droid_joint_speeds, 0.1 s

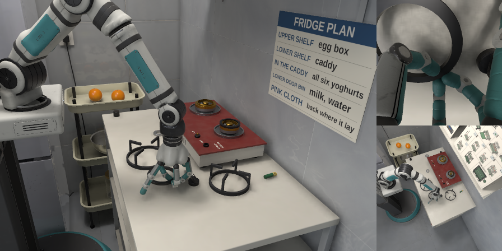R joints 35 40 106 0 33 23, 484 -292 21, 0 0 -100, 54 -84 0, 8, tips 0 -12 132, 103 -34 137, 6 10 132, -8 10 132, -103 -34 137. Torso joints 697. Base. Camera 236 -1107 626, 31 85 -42, 94 -34 2

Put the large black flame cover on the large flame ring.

[-0.13, -0.45, 0.03, 0.00, 0.42, 0.13, 1.00, 0.000, 0.000, 0.000, 0.000, 0.000, 0.000, 0.000, 0.000, 0.000, 0.000, 0.000, 0.000, 0.015, 0.005, 0.012, 0.000, 0.000, 0.000, 0.00]
